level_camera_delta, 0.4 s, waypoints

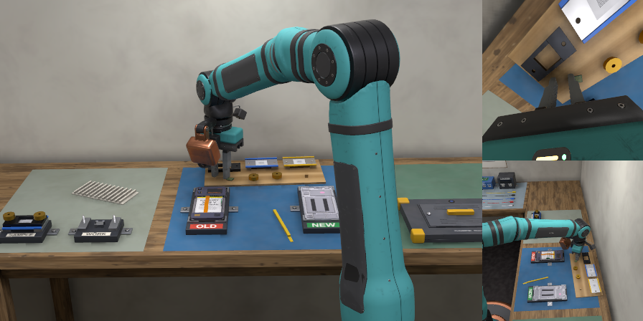R -67 678 1492, 0 100 0, 90 0 -43, 22. Camera 696, -1 40 92, 100 2 0

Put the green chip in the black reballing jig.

R502475498
